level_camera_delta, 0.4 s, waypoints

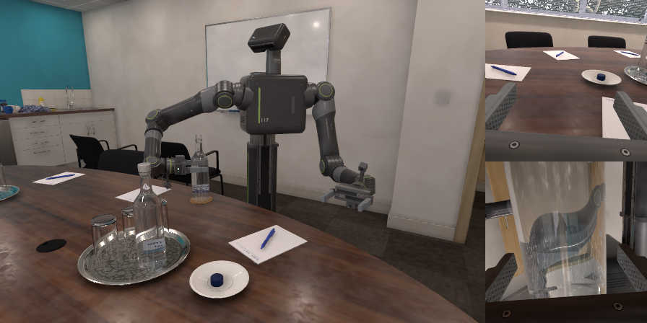R -175 322 1227, 95 8 30, -30 0 95, 110. L 308 343 855, -65 1 -76, -76 0 65, 106. Camera 481, 0 24 97, 100 0 0

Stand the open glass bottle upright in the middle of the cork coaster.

R431487477500500500500 L499500500500500500500
